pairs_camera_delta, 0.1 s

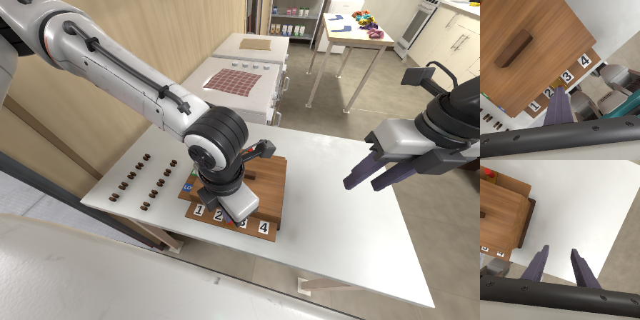R 271 51 361, 0 55 84, 100 4 -3, 51. L -27 136 403, 0 63 78, 64 60 -48, 0. Base. Head 15 51. Camera 501, 0 -63 -78

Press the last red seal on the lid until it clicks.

R: position x=+0 y=+0 z=+0 grip=+1 | L: position x=+0 y=+0 z=+0 rotation rx=+0.0 ry=-0.1 rz=-0.1 grip=+1 | base forward=+0 left=+0 turn_left=+0.0 | head pan=-0.1 tilt=+0.0
